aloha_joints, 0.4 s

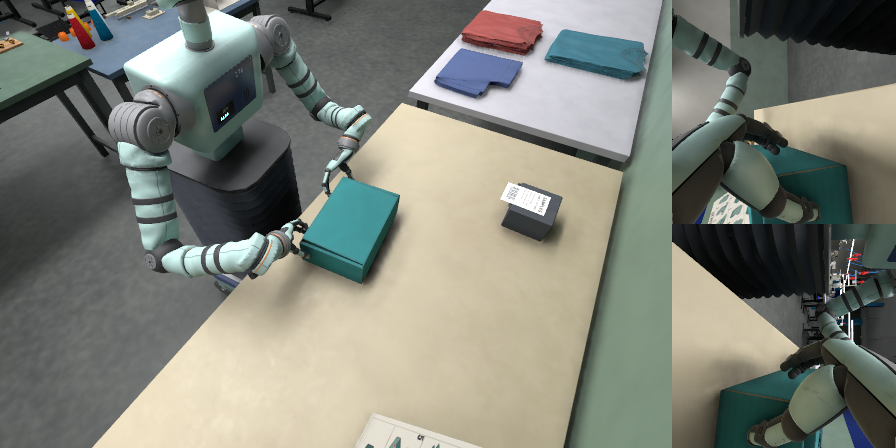R joints 16 31 -1 112 122 -111 -73, 410 -182 832, 45 42 -79, -60 79 8, 66, tips 12 1 104, 18 79 105, 3 79 105. L joints 23 22 -21 116 95 -93 -63, 404 32 832, 47 -39 -79, 56 83 -8, 66, tips 12 -1 104, 18 -79 106, 3 -79 105. Torso joints 217. Base. Camera 749 -586 1579, -32 52 -79, 88 47 -4
[0.405, 0.381, -0.373, 2.025, 1.655, -1.627, -1.100, 0.81, 0.012, -0.001, 0.104, 0.018, -0.079, 0.106, 0.003, -0.079, 0.105, 0.281, 0.549, -0.010, 1.948, 2.121, -1.938, -1.280, 0.81, 0.012, 0.001, 0.104, 0.018, 0.079, 0.105, 0.003, 0.079, 0.105, 0.217, 0.000, 0.000, 0.000]

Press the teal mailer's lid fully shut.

[0.431, 0.445, -0.376, 2.106, 1.665, -1.673, -1.064, 0.71, 0.010, -0.008, 0.105, 0.018, -0.079, 0.106, 0.003, -0.079, 0.105, 0.272, 0.580, 0.009, 1.926, 2.163, -1.949, -1.310, 0.71, 0.010, 0.008, 0.105, 0.018, 0.079, 0.105, 0.004, 0.080, 0.105, 0.217, 0.000, 0.000, 0.000]
